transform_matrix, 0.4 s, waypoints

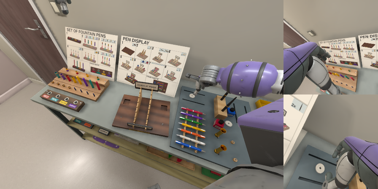R 406 -490 90, 0 -1 -100, 60 -80 0, 27, tips 16 18 106, 17 76 108, 6 43 74, -10 40 66. L 574 32 505, 0 0 -100, -100 0 0, 96, tips 15 12 123, 21 -106 124, 4 -106 125, -13 -107 122. Base. Head -21 50. Camera 100 -28 590, 60 -23 -77, -36 -93 0
right matrix: 0.798 0.602 -0.003 0.406 0.602 -0.798 -0.005 -0.490 -0.005 0.003 -1.000 0.090; gripper: 0.027; thumb: 0.016 0.018 0.106; index: 0.017 0.076 0.108; middle: 0.006 0.043 0.074; ring: -0.010 0.040 0.066
left matrix: 0.000 -1.000 0.000 0.574 -1.000 0.000 -0.003 0.032 0.003 0.000 -1.000 0.505; gripper: 0.096; thumb: 0.015 0.012 0.123; index: 0.021 -0.106 0.124; middle: 0.004 -0.106 0.125; ring: -0.013 -0.107 0.122
base: 0.000 0.000 0.000
head: -0.367 0.873

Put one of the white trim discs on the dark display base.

right matrix: 0.880 0.474 0.003 0.416 0.474 -0.880 -0.001 -0.501 0.002 0.003 -1.000 0.036; thumb: 0.016 0.017 0.107; index: 0.017 0.077 0.108; middle: 0.006 0.043 0.075
left matrix: 0.000 -1.000 0.001 0.574 -1.000 0.000 -0.004 0.032 0.004 -0.001 -1.000 0.505
head: -0.366 0.871
